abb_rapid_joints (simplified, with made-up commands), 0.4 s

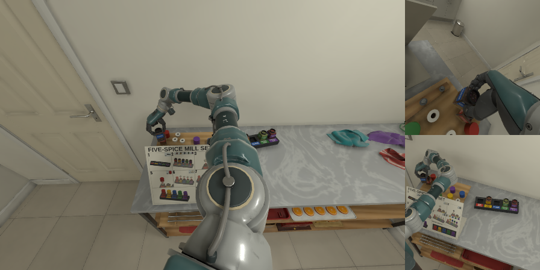R joints 77 77 -93 61 132 -60 -74, 510 -524 174, -1 -1 -100, 73 68 -1, 39, tips 15 18 124, 23 72 125, 6 72 126, -10 42 56, -22 41 51. Torso joints 843. Base. Head -70 45. Camera 81 -84 707, 24 -66 -71, -94 -34 0
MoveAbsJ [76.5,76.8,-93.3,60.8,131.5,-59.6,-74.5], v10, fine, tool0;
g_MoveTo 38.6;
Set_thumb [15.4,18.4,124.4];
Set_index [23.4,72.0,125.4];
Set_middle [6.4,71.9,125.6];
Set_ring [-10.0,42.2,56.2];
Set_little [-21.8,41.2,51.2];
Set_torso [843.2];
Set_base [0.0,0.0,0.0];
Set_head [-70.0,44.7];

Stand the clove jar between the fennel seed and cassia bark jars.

MoveAbsJ [76.4,77.7,-93.2,61.5,131.8,-59.6,-74.8], v80, fine, tool0;
g_MoveTo 23.7;
Set_thumb [17.2,41.3,119.3];
Set_index [22.9,60.7,123.5];
Set_middle [6.0,60.6,122.3];
Set_ring [-10.1,42.4,56.0];
Set_little [-21.4,41.2,51.0];
Set_base [-30.2,-11.9,0.1];
Set_head [-69.9,44.7];
